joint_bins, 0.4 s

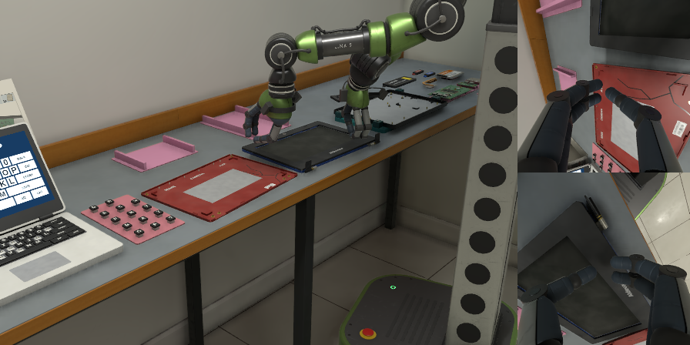R joints -71 1 73 -35 -95 -57, 247 73 33, 1 0 -100, -68 74 0, 18, tips 0 -18 130, 12 17 131, -12 17 131. L joints 25 -13 96 -1 -84 -43, 421 315 88, 59 -20 -78, -74 25 -62, 4, tips 0 11 146, 12 -10 147, -12 -10 147. Torso joints 818. Base. Camera -241 1607 605, 42 -82 -39, -89 -45 -1

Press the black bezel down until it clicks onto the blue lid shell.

133 123 130 138 120 146 16 128 130 128 128 126 128 128 126 128 73 160 95 110 80 181 7 128 128 128 128 128 128 128 128 128 128 128 128 128
